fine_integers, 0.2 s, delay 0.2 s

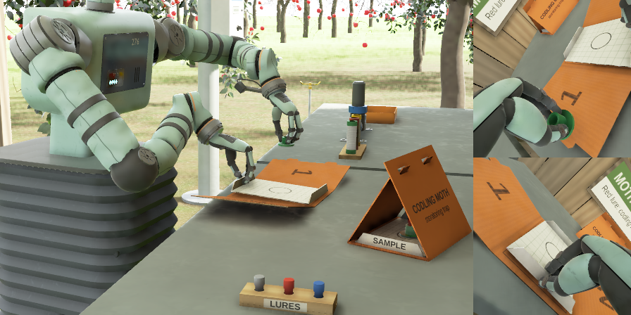R 367 59 26, 21 1 -98, 98 3 21, 0, tips 12 34 104, 17 44 106, 3 44 105. L 393 258 87, 0 0 -100, -93 38 0, 14, tips 12 -26 104, 18 -52 105, 3 -54 104. Base. Camera 989 -1391 409, -39 90 -21, 91 40 0
36704,5903,2591,20835,21409,2306,0,1246,3378,10437,1695,4382,10570,305,4366,10528,39268,25760,8730,17540,-26052,35,1446,1227,-2599,10384,1764,-5242,10506,335,-5368,10444,0,0,0

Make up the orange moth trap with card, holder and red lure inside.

36844,5757,1769,20342,21806,2541,0,1282,4475,10039,1659,3575,10262,348,3943,10326,39287,25801,8763,17537,-26050,30,33,1324,-3108,10288,1741,-4865,10407,349,-5067,10344,0,-5,0
